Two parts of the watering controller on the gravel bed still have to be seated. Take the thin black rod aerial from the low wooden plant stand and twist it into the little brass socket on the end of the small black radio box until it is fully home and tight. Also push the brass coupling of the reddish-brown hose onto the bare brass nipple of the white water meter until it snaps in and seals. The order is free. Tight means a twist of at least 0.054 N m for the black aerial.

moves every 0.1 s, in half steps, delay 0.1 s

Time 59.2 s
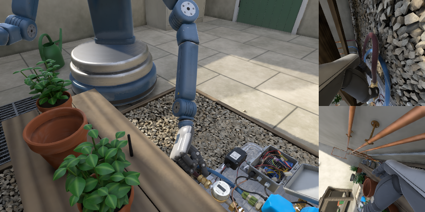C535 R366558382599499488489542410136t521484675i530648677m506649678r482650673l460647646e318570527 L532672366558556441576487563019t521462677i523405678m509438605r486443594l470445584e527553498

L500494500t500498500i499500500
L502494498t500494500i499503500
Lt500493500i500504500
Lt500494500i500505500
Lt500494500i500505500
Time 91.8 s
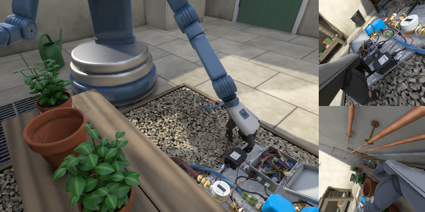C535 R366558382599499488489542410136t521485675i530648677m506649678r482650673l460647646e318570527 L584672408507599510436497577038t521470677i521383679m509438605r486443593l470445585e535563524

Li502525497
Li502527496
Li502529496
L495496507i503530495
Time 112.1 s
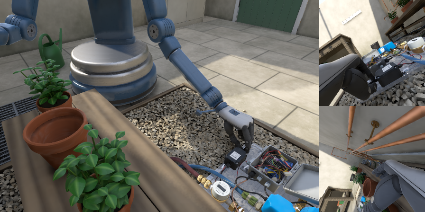C535 R366558382599499488489542410136t521484675i530648677m506649678r482650673l460647646e318570527 L588672400526585455445552565000t521447674i522416679m509436589r485439580l469440572e502575521

Lt500518502i499489499m500501506r500502505l501502505
Lt500519503i500490500m499502509r500502509l501502507
Lt500523502i500490500m499501507l500500504
Lt499527502i500490500m499501507r500501507l500500502
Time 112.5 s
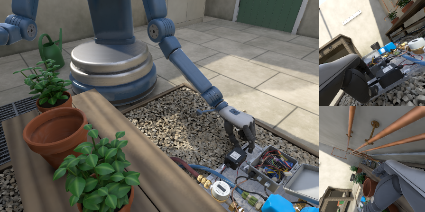C535 R366558382599499488489542410136t521484675i530648677m506649678r482650673l460647646e318570526 L588671400526585454445552565016t522458675i522403678m509438599r486442588l469443580e502575521

Lt499533501i500489500r500500503l501500502
Lt499533501m500500502r500500503l501500502
Lt499533501
Lt498532501m500500501l500501502
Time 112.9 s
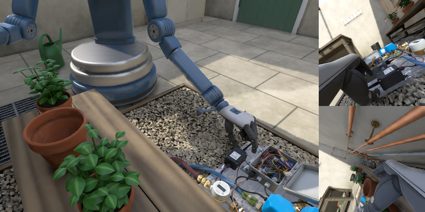C535 R366558382599499488489542410136t521484675i530648677m506649678r482650673l460647646e318570526 L589670399526585454445552565034t523470674i522391678m509438605r486442593l469443583e502575521

Lt498531501
Lt497531500l501501501
Lt498530500
L497506508t500512500
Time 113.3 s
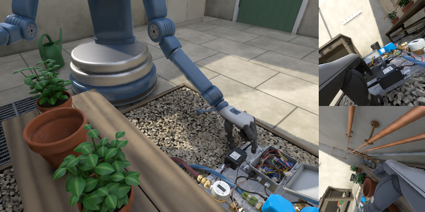C535 R366558382599499488489542410136t521485675i530648677m506649678r482650673l460647646e318570526 L588670399526585455445551565051t522487676i522390678m509438605r486442594l469444584e502576522

L492496517t501509500
L489480524t501507500
L487456530t498503500
L488430532498500500500t498492500
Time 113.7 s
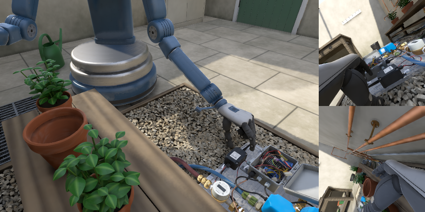C535 R366558382599499488489542410136t521484675i530648677m506649678r482650673l460647646e318570526 L587668402526586455444551566059t522494676i522390678m509438605r486442594l470444584e501578527

L488416534500502504500t499485500
L488410532501504508500t500485500
R500498502 L487408530501504512500
L485410530501506512500
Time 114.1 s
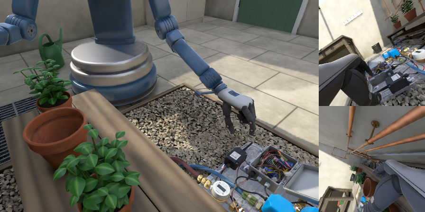C535 R366558382599499488489542410136t521484675i530648677m506649678r482650673l460647646e318570526 L584651409523587456443549566044t521480677i522390678m509438605r486442594l470444584e510580551

L487412530503506512500t500498500
R498498500 L489420527503506512500
L490434521503504510500
L494452517503504508500
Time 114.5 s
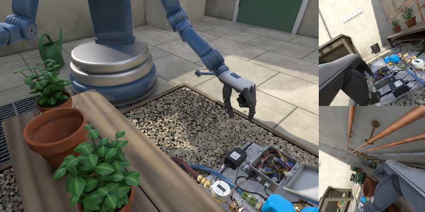C535 R366558382599499488489542410136t521484675i530648677m506649678r482650673l460647646e318570526 L582634416515589457441543569041t521477677i522390678m509438605r486442594l470444584e526574568

L497474508
L500488504
hold
hold
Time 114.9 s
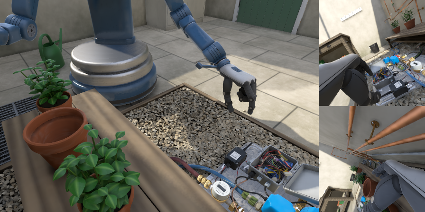C535 R366558382599499488489542410136t521484675i530648677m506649678r482650673l460647646e318570526 L581630417512590458441541570041t521477677i522390678m509438605r486442594l470444584e533570572

hold
hold
hold
hold
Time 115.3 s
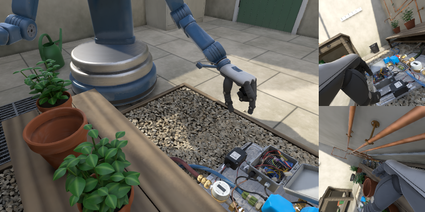C535 R366558382599499488489542410136t521485675i530648677m506649678r482650673l460647646e318570526 L581630417512590458441541570041t521477677i522390678m509438605r486442594l470444584e533570572

hold
hold
hold
hold
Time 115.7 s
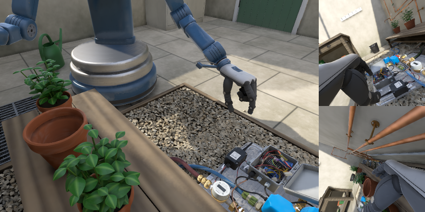C535 R366558382599499488489542410136t521484675i530648677m506649678r482650673l460647646e318570526 L581630417512590458441541570041t521477677i522390678m509438605r486442594l470444584e533570572

done
